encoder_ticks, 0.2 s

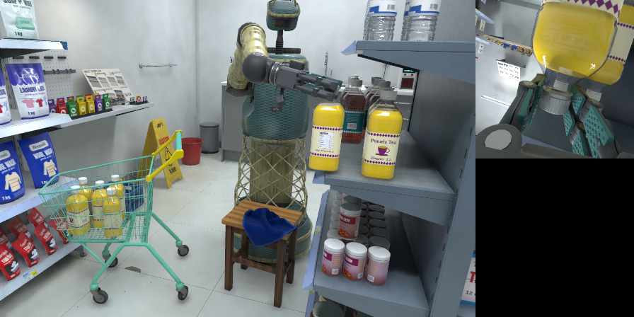R joints 121 -10 -2 48 -87 60 77, 1081 128 1112, 37 90 -21, -92 38 0, 39. Torso joints 490. Base. Camera 2030 -36 1195, -95 -9 -29, -10 99 2
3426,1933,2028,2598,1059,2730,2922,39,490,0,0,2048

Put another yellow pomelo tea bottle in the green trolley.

3459,1963,2020,2660,1058,2764,2885,30,491,0,0,2048
